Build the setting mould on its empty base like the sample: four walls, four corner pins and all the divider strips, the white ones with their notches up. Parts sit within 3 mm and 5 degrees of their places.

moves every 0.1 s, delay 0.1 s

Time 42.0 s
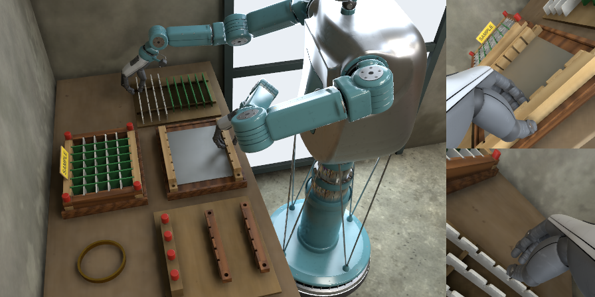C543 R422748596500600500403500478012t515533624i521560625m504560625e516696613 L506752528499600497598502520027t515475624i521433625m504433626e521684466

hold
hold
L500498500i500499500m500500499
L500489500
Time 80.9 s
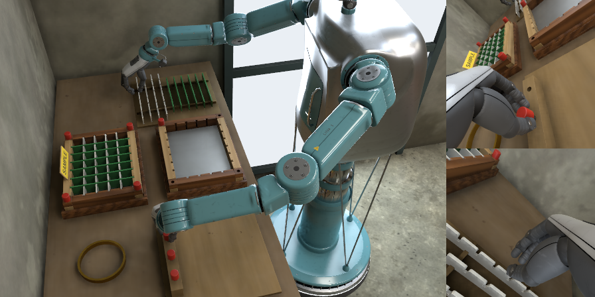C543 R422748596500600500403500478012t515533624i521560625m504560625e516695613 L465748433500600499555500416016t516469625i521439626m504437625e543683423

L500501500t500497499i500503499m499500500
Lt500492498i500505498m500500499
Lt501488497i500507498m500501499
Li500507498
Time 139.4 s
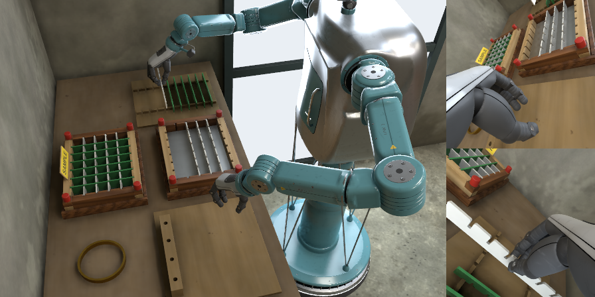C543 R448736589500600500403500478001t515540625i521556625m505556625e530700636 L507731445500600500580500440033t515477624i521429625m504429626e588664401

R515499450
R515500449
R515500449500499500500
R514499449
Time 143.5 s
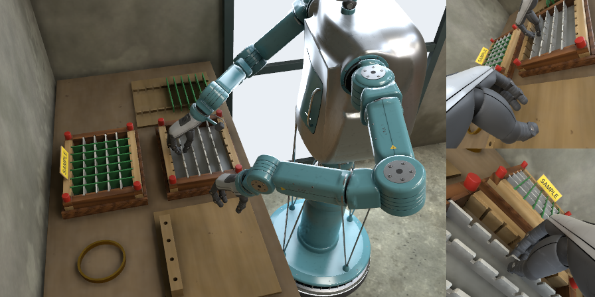C543 R469752519496600502403496478004t515538625i521557625m504557625e526713590 L507731445500600500580500440033t515477624i521429625m504429626e588664401

Rt500494500i500504500m500504500
Rt500496500i500502500m500502500
hold
Rm500499500
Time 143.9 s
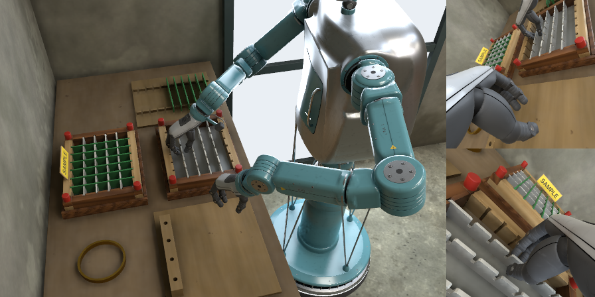C543 R469752519496600502402496478013t515533625i521561625m504561625e526713590 L507731445500600500580500440033t515477624i521429625m504429626e588664401

R500494500t500500499e496496501
R500483500
R498473506
R496467517
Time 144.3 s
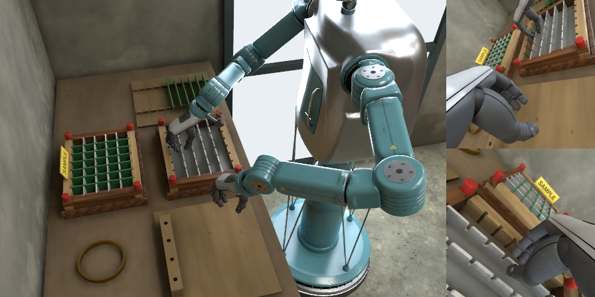C543 R469747519496600502403496478012t515533624i521561625m504560625e525712590 L507731445500600500580500440033t515477624i521429625m504429626e588664401

R494472531
R491484543
R489495550500500499500e502497542
R489499553e504496544
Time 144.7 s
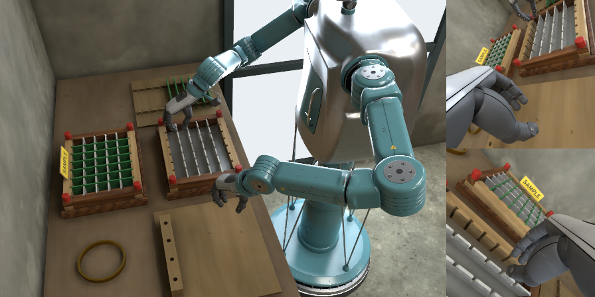C543 R465738537496600502402496478012t515533624i521561625m504560625e523709604 L507731445500600500580500440033t515477624i521429625m504429626e588664401

R489500553499500499500
R489500552
R489500552500500498500
R489500552
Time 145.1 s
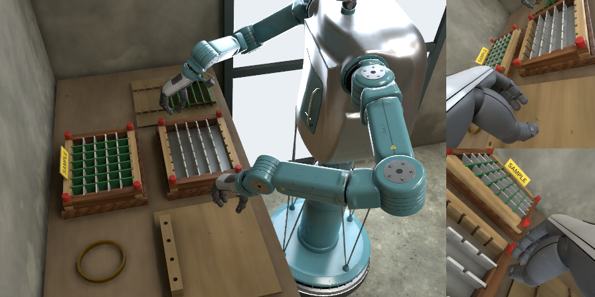C543 R461738556497600501403497478012t515533624i521561625m504560625e526708618 L507731445500600500580500440033t515477624i521429625m504429626e588664401

R489501552500500499500
R489500553499500499500
R489500553e512486532
R489502552500500499500
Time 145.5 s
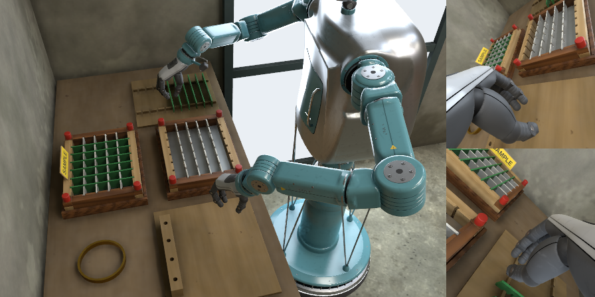C543 R456738578499600500403499478012t515533624i521561625m504560625e531705633 L507731445500600500580500440033t515477624i521429625m504429626e588664401

R489506549500500499500
R490512545
R493518536
R496524522
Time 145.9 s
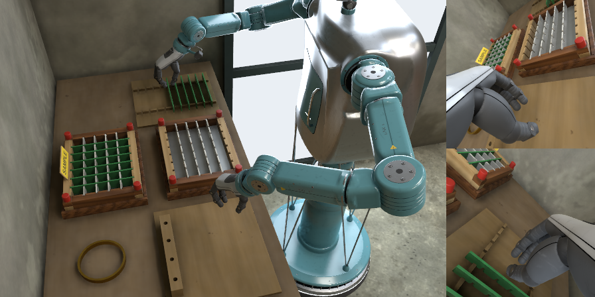C543 R452743600500600500403500478012t515533624i521561625m504560625e537700644 L507731445500600500580500440033t515477624i521429625m504429626e588664401

R498521510
R499511503
hold
hold
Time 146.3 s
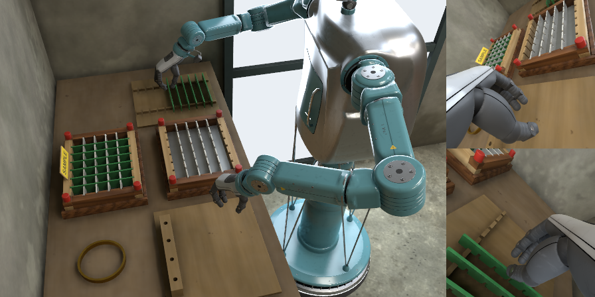C543 R451748603500600500402500478012t515533624i521561625m504560625e538701644 L507731445500600500580500440033t515477624i521429625m504429626e588664401

hold
hold
R500500499
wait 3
R500503502
R499507504
R499511504
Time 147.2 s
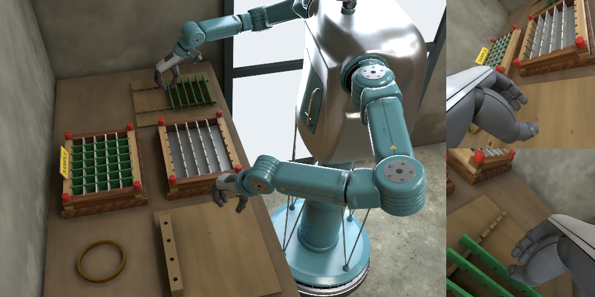C543 R451748602500600500402500478012t515533624i521561625m504560625e538701644 L507731445500600500580500440033t515477624i521429625m504429626e588664401

R500515502
R500516500
R500514500
R500508500
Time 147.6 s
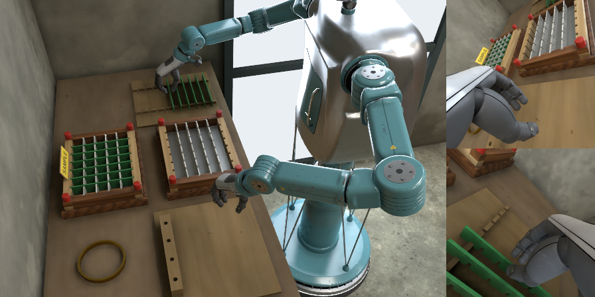C543 R451755603500600500402500478012t515533624i521561625m504560625e539704642 L507731445500600500580500440033t515477624i521429625m504429626e588664401

hold
hold
Rt500502500i500497500m500497500
Rt500504500i500495500m500495500
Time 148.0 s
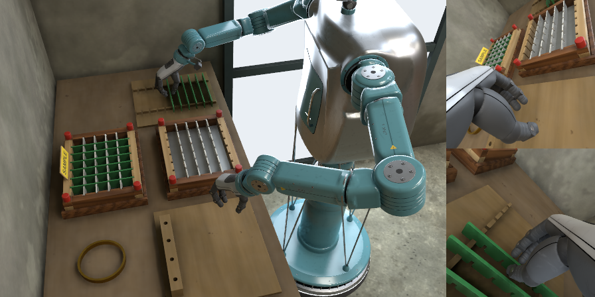C543 R451756603500600500402500478012t515533624i521560625m504560625e539704642 L507731445500600500580500440033t515477624i521429625m504429626e588664401

Ri500495500m500495500
Rt500504500i500494500m500495500
Rt500504500i500494500m500495500
Rm500495500
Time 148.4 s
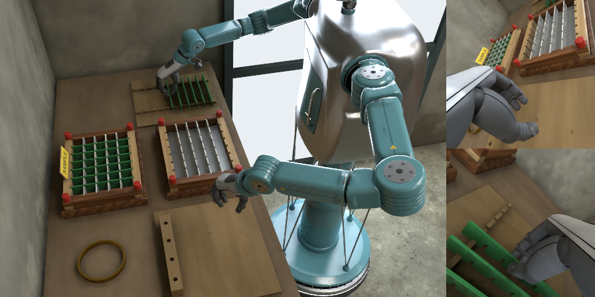C543 R451756603500600500402500478002t515537624i521554626m504554626e539704642 L507731445500600500580500440033t515477624i521429625m504429626e588664401

Rt500501499i500499499m500500499
hold
R500499500
R500490500
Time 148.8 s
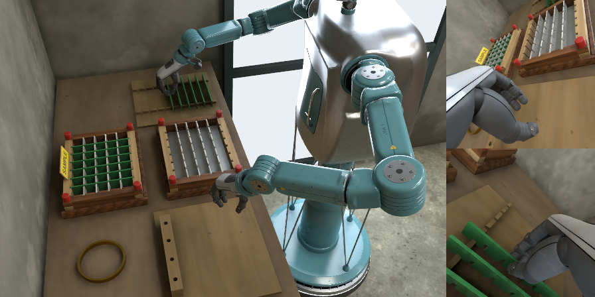C543 R451756603500600500402500478002t515537624i522554625m504554625e539704642 L507731445500600500580500440033t515477624i521429625m504429626e588664401

R500478500
R501465498
R503458494500499500500
R507463483500494500500
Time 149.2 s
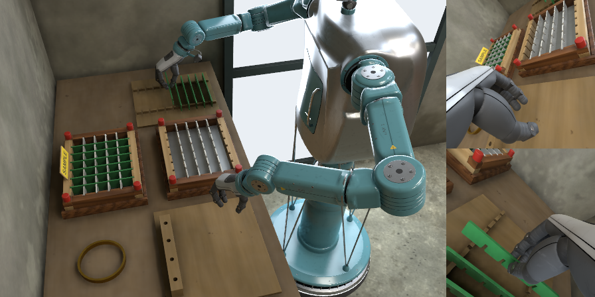C543 R451745603500600500402500478002t515537624i522554625m504554625e538701644 L507731445500600500580500440033t515477624i521429625m504429626e588664401

R511474474500488500500
R512486472500484500500
R511494476500482500500
R509498479500481500500
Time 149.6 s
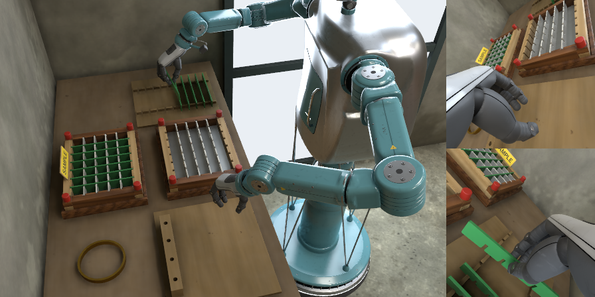C543 R456736592499600500409499458002t515537624i522554625m504554625e536698644 L507731445500600500580500440033t515477624i521429625m504429626e588664401

R508499480500481500500
R508500480500481500500
R509501480500481500500
R509500480500481500500
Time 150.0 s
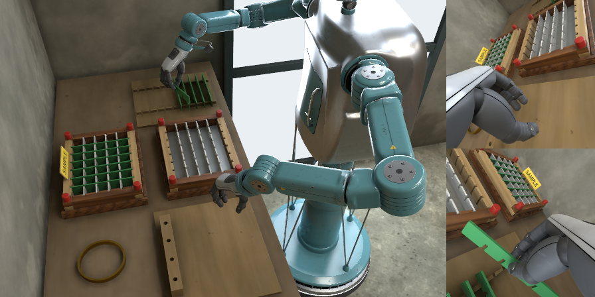C543 R459735584499600500422499437002t515537624i522554625m504554625e535698643 L507731445500600500580500440033t515477624i521429625m504429626e588664401

R508499480500481501500
R508500480500482501500
R509501480500482500500
R509500480500481500500
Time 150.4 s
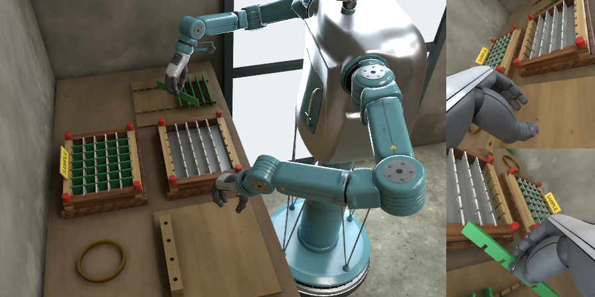C543 R463736576498600500442499418002t515537624i522554625m504554625e532698640 L507731445500600500580500440033t515477624i521429625m504429626e588664401

R509499480500481500500e490497491
R509500481500481500500
R509500481500481501500t501501500
R509500480500481501500
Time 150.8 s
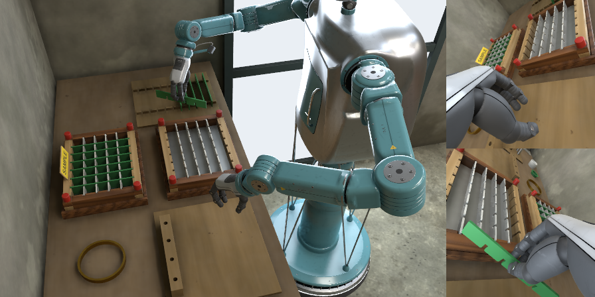C543 R467736567497600500471499404002t515537624i522554625m504554625e527698635 L507731445500600500580500440033t515477624i521429625m504429626e588664401

R508500480500481500500
R509500480500482500500t500502500
R509500480500482500500
R509500480500481500500
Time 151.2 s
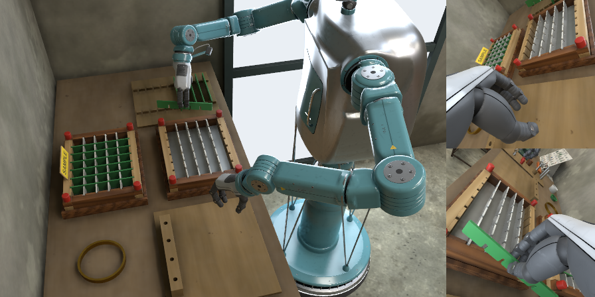C543 R471735558497600499498499400002t515537624i522554625m504554625e523698628 L507731445500600500580500440033t515477624i521429625m504429626e588664401

R509500479500481500500m500499500
R510502476500483501500
R512506474500486501500
R509511479500491500500
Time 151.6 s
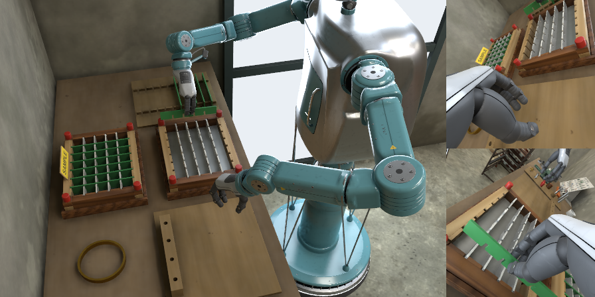C543 R476737548496600498523499403002t515537624i522554625m504554625e519698620 L507731445500600500580500440033t515477624i521429625m504429626e588664401

R506515487
R502512494
hold
hold
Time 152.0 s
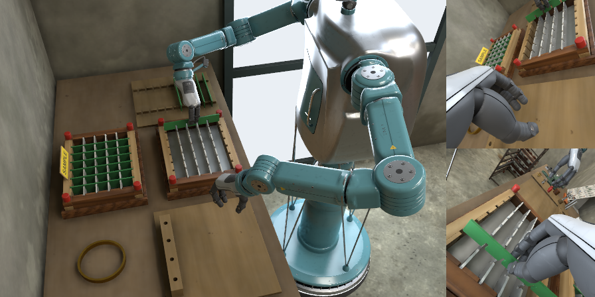C543 R477741544497600498526499403002t515537624i522554625m504554625e519700617 L507731445500600500580500440033t515477624i521429625m504429626e588664401

hold
R502502501499502502500
R503504501498503504500
R503506501498503504500
R501506500
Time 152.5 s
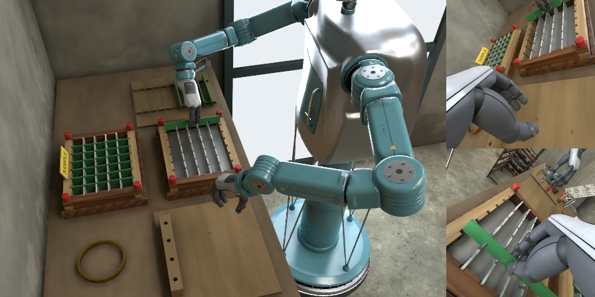C543 R478742545493600496523498403002t515537624i522554625m504554625e522702619 L507731445500600500580500440033t515477624i521429625m504429626e588664401

R502505500500500500500
R502503500
R501503500500500498500
R499505500500500497500
